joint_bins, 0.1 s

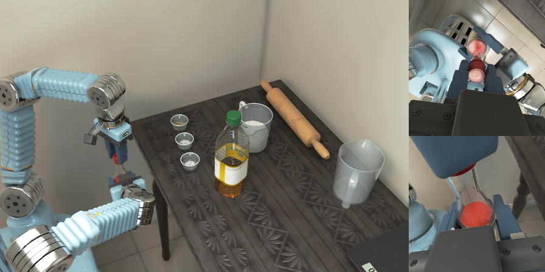R joints -52 2 -31 131 -117 -48 67, 343 52 765, 0 90 -43, 100 -1 0, 50. L joints -24 11 28 85 -17 101 77, 343 37 878, 0 0 -100, 44 -90 0, 27. Torso joints 238. Camera 177 -899 1792, 31 67 -67, 91 -42 0

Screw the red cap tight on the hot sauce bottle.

128 128 128 128 128 128 128 108 132 128 132 128 128 128 86 0 128
